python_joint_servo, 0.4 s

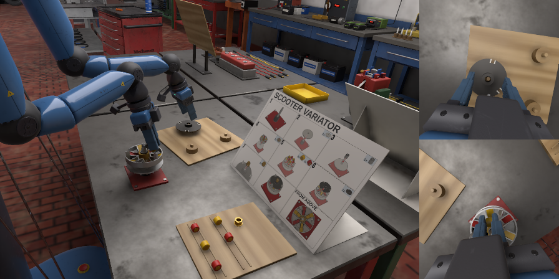R joints -44 2 97 -13 -92 61, 402 22 119, 25 -8 -97, -31 -95 0, 14. L joints 9 10 81 -3 -71 10, 563 307 85, 33 11 -94, 32 -95 0, 60. Torso joints 815. Base. Camera 355 -810 599, 23 84 -49, 97 -24 4
right.servo_j([-0.766, 0.038, 1.700, -0.233, -1.614, 1.058])
right.gripper.move(0.014)
left.servo_j([0.164, 0.169, 1.413, -0.055, -1.236, 0.176])
left.gripper.move(0.060)
torso.move(0.815)
base.move(0.000, 0.000, 0.000)

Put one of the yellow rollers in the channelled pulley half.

right.servo_j([-0.764, 0.033, 1.681, -0.233, -1.589, 1.061])
right.gripper.move(0.010)
